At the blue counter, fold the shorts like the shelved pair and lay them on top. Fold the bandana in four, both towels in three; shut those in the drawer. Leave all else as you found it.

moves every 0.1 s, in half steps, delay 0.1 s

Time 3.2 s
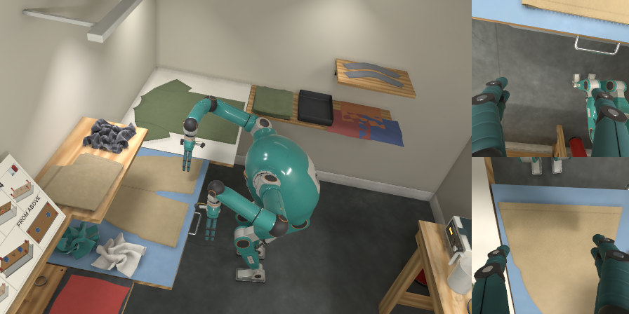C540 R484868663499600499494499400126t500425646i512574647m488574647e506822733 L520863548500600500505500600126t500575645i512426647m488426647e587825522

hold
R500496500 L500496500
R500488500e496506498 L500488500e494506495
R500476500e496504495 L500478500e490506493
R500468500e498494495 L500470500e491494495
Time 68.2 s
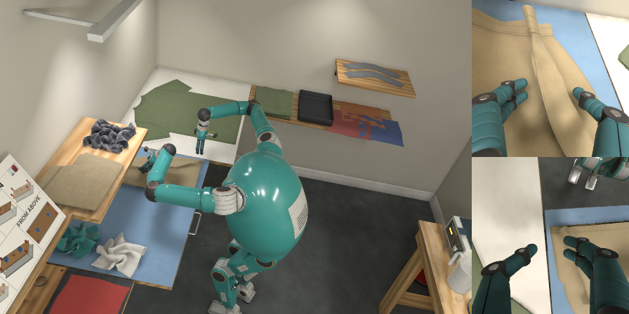C540 R500871691500600499485499401040t500471645i512528646m488528647e566817726 L427881659444576533531482593071t500545646i512457647m488456646e454836565

L504500512501504502500
L507500521501504502500
L508500528501504502500
L507500530501506502500
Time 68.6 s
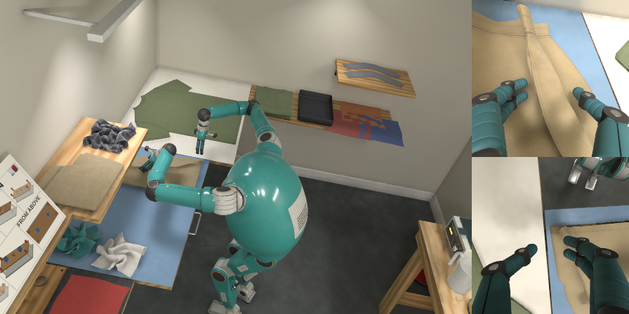C540 R500871691500600499485499401040t500471645i512528646m488528647e566817726 L428881662444575535534482593071t500545646i512457647m488456646e455836568

L507498530499506503500
L509498529500506500500
L509498529501506502500
L510500527501508502500
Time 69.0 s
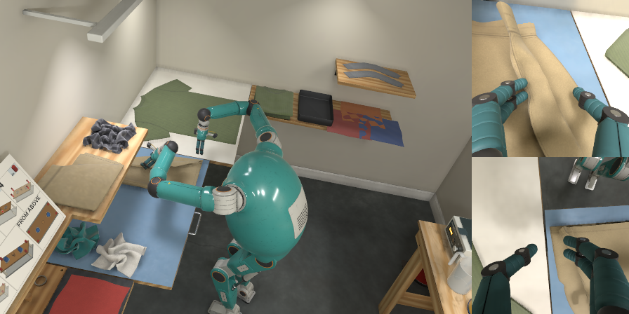C540 R500871691500600499485499401040t500471645i512528646m488528647e566817726 L429881669445575537538482591071t500545646i512457647m488456646e457835573

L510500527501510502500
L510498528501510502500
L510498528502510504500
L512498527502512504500
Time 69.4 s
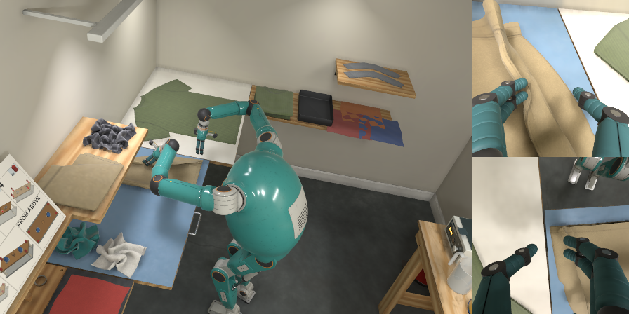C540 R500871691500600499485499401040t500471645i512528646m488528647e566817726 L431881674446574541543483588071t500545646i512457647m488456647e458835576

L511498526501512502500
L510496527501510502500
L510498528502510504500
L512496527504510503500
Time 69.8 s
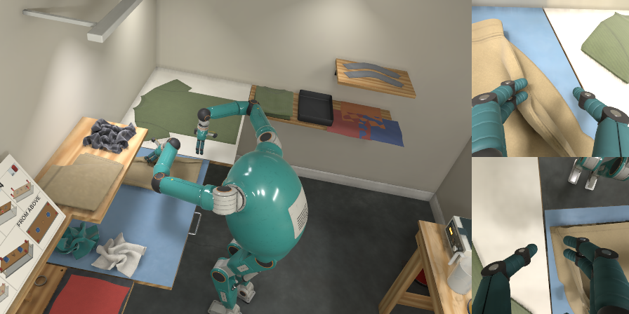C540 R500871691500600499485499401040t500471645i512528646m488528647e566817726 L433880680448572546551483584071t500545646i512457647m488456646e460835579

L512496527503510501500
L512496527501512502500
L511496526501510502500
L507498521501508502500
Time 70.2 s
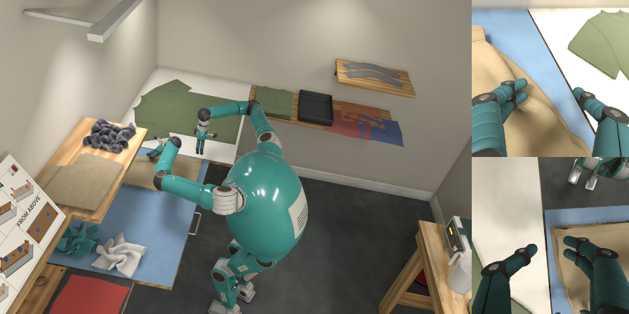C540 R500871691500600499485499401040t500471645i512528646m488528647e566817726 L436879687451571551558483580071t500545646i512457647m488456646e462834583

L506498515501506502500
L504500507
L501500502
hold
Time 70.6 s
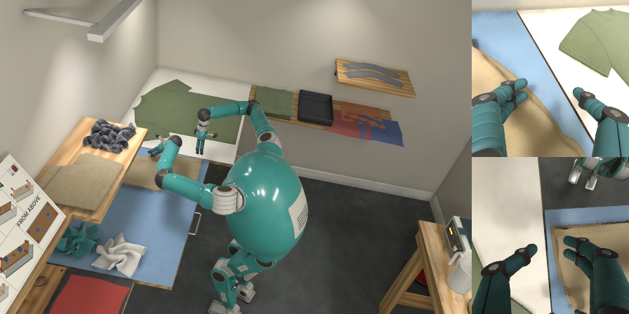C540 R500871691500600499485499401040t500471645i512528646m488528647e566817726 L437879690452570554562483577071t500545646i512457647m488456646e463834585

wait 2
R496500500502494499500t500492500i500508500m500508500 L503498492501494497500t500507500i500493500m500494500
R491500500502488499500t500484500i500516500m500516500 L504496482501488493500
R486502499500482500500t500480500i500521500m500520500 L506496472501480488500t500505500i500495500
R480502497500476500500t500485500m500515500 L506494465501474486500
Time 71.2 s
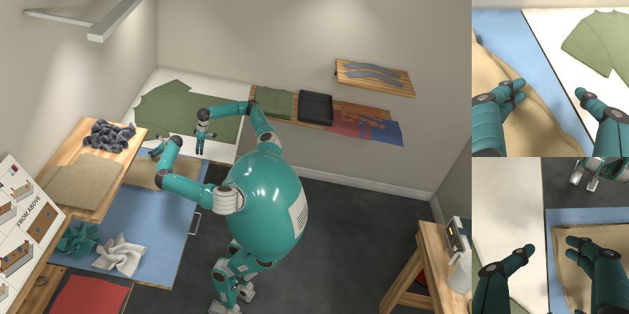C540 R498871691500600500491500400061t500460646i512538647m488538647e564817726 L438878687452571551556481581082t500550646i512451647m488451647e462834583

R478502496500474500500 L509494461502472483500
R478502496500474500500i500503500 L509494461501472481500
R480502497500474500500 L509494461500472482500
R480502497501474502500 L510494463501472484500
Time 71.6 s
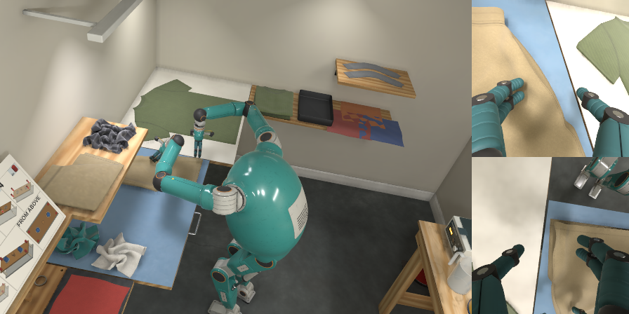C540 R494871691500600500508500400083t500449646i512550647m488549647e560818724 L440877680451576543538474589083t500551646i512451647m488450647e461835581

R478502498501474502500 L509494461501472484500
R478502496500474500500 L508494460501472484500
R477504494500474500500 L506496460501472484500
R475506495500476500500 L508498464501472484500
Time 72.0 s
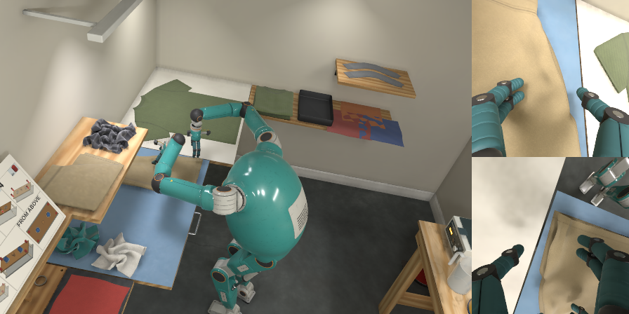C540 R489872690500600500530500405084t500449646i512550647m488549647e555820723 L442876670453582532512469594083t500551646i512451647m488450647e459836578

R477504494500478500500 L508500469499470485500
R478504493500478500500 L506500469499470485500
R478504493500478500500 L507502471501470486500
R477506494500478500500 L505502470501470486500
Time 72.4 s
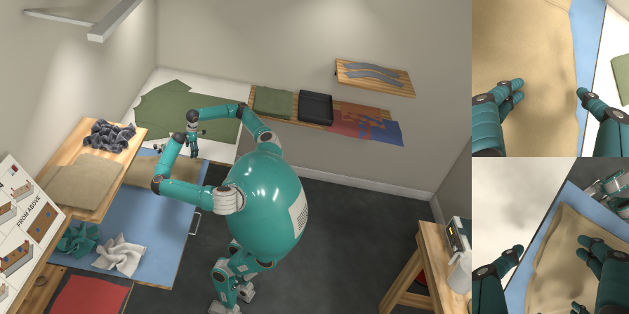C540 R485873689500600500544500410084t500449646i512550647m488549647e551821721 L444876664457587524490469595083t500551646i512451647m488450647e459836577

R474506493501478502500 L505502470501472486500
R474506493501478502500e479496491 L505502470501472486500
R475504491500480500500 L506504469501470486500
R475504491500480500500 L506504469501470484500e497504490
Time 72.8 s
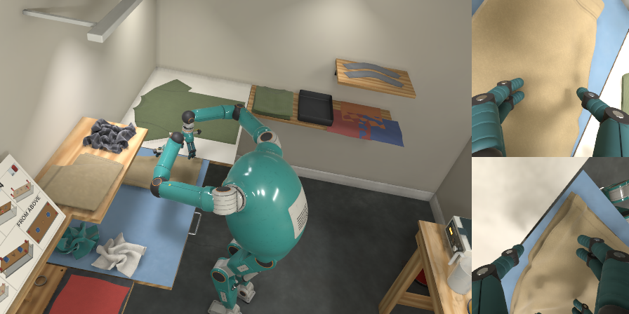C540 R479874687500600501559501419084t500449646i512550647m488549647e546821719 L445877657462591516466470589083t500551646i512451647m488450647e459839575

R474506493500478500500 L505502470501472486500e492490489
R474506493500478500500 L505502470500472487500e488484481
R476506492500478500500 L506504469501472486500e487482484
R476506492500478500500 L506502472501470484500e488482481
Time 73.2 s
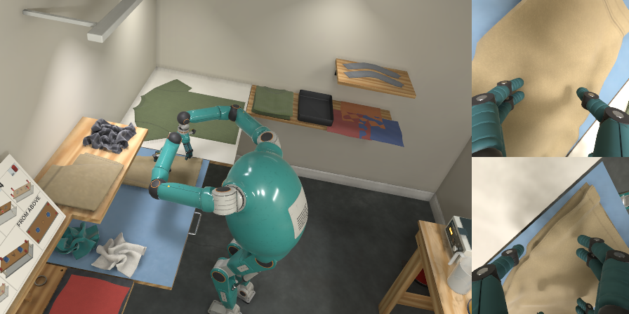C540 R473875686500600501571500430084t500449646i512550647m488549647e541822715 L447877650469595509444474579083t500551646i512451647m488450647e457838572

R476506492500478500500 L504504473501470484500e489484483
R476506492501480502500 L504504473501472486500e488484481
R477506492501478502500 L503504471501472486500e489484479
R477508492500476500500 L501504472501470486500e493494479
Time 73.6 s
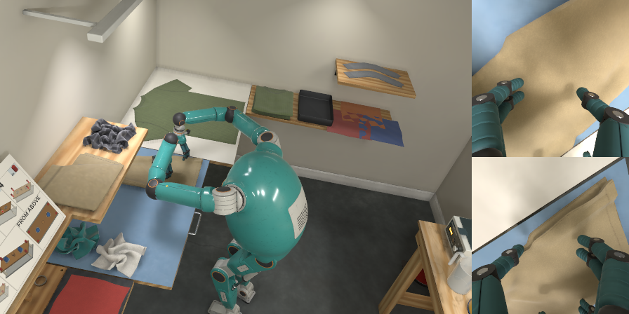C540 R468876684500600501582500442084t500449646i512550647m488549647e536822712 L448878644478597505425480564083t500551646i512451647m488450647e455834568

R473510492498476501500 L498506471500470487500e496504480
R469514489498474501500 L495510469500470487500e492500477
R469512489500474500500 L493510470500470487500e490492473
R472510490500474500500 L493510474500470487500e494496476
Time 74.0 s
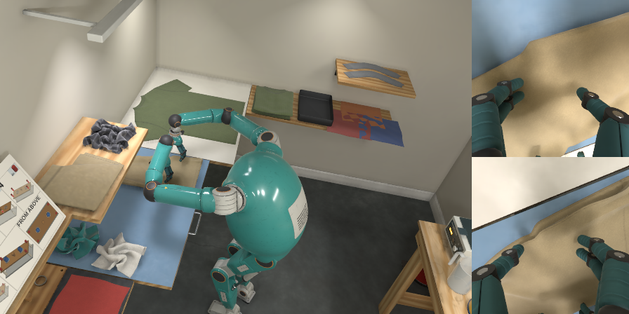C540 R461879682500600500592500461084t500449646i512550647m488549647e530824707 L448880636489599501410489542083t500551646i512451647m488450647e452833561

R473512492500474500500 L491510475501470488500
R473514492500474500500 L491510475501472488500
R477510492501480502500 L492508481502476490500
R486506494501486502500 L495506487501482493500
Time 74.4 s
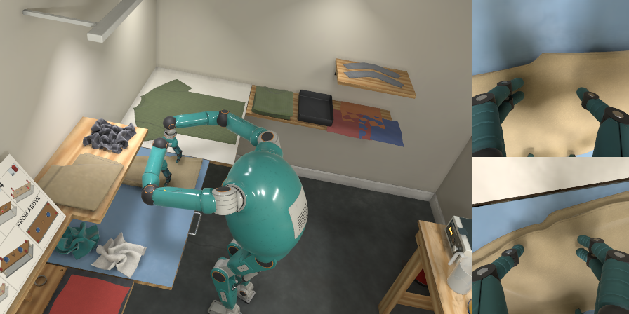C540 R456881680501600500598499478084t500449646i512550647m488549647e526824703 L447882631496600500403496523083t500551646i512451647m488450647e452834558

R494504497500492500500
L499500498499498498500
R500500500
hold
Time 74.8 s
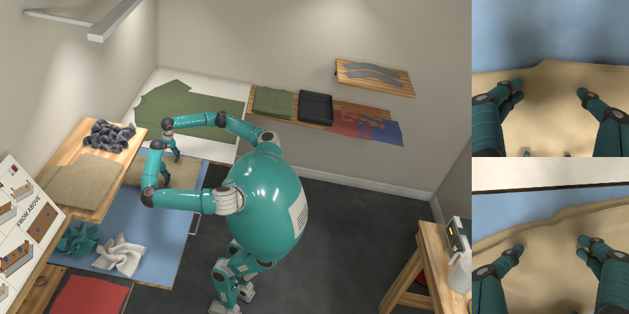C540 R454882679500600500599500485084t500449646i512550647m488549647e525825702 L446883629500600500401500515083t500551646i512451647m488450647e452835556

L500500500
R499506503 L499504498
R499512507 L498510496
R500514509 L500514496
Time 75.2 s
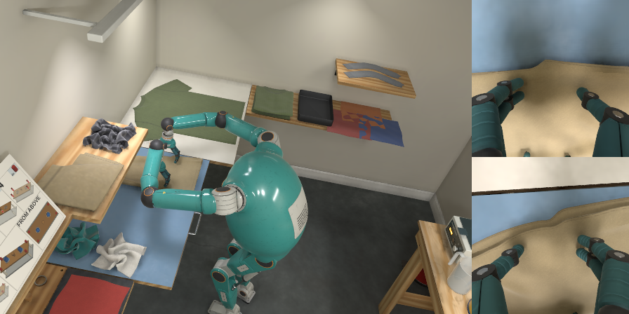C540 R454883680500600500599500485084t500449646i512550647m488549647e525825702 L446883629500600500401500515083t500551646i512451647m488450647e452835556

R500512509 L500512496
R501508506
L500502500
hold
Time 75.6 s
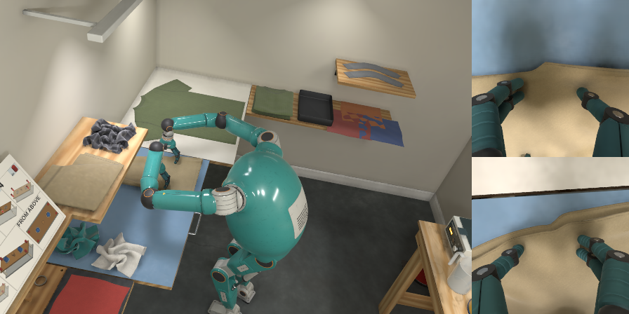C540 R454885681500600500599500485084t500449646i512550647m488549647e525826702 L446885629500600500401500515083t500551646i512451647m488450647e452836555

hold
L500502500
R500504500 L500504500
R500506500 L500506500
R500508500 L500508500
R500508500m500501500 L500510500
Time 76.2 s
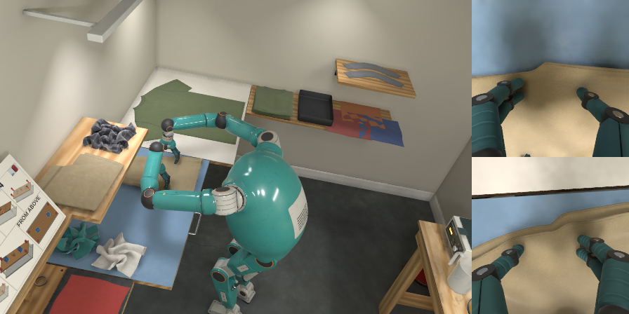C540 R454886681500600500599500485084t500449646i512550647m488550647e525826702 L446886629500600500401500515083t500551646i512451647m488450647e452836555

L500510500
R500508500 L500510500
R500510500 Li500499500
hold
hold
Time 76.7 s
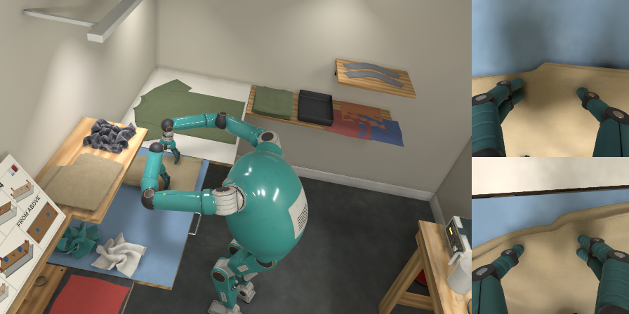C540 R454886681500600500599500485084t500449645i512550647m488550647e525826701 L446887629501600500401500515084t500551645i512450646m488450646e452837555

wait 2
Rt500505500i500495500m500495500 Lt500495500i500505500m500506500
R500508500
Ri500495500m500495500 Li500505500
Ri500494500m500494500 Lt500496500i500506500m500506500
Rt500503500
Rt500498500i500494500m500494500 Lt500501500i500506500m500506500
Ri500494500 Li500506501m500506501
Rm500494500 Lm500506501
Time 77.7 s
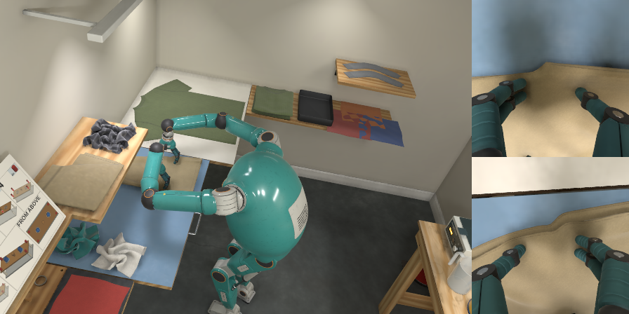C540 R454886681500600500599500485077t500451645i512546646m488545646e525826702 L446887629500600500401500515076t500549645i512456646m488455646e452837555

Ri500494500 Li500505501m500506501
R498510501m500494500 Li500505500
Ri500494501 Li500505500m500505500
Rm500494501 Li500505500m500505500
Li500505500m500505500
R496508502i500495500 Li500505500m500505500
Ri500495500m500495500 Li500505500m500500501
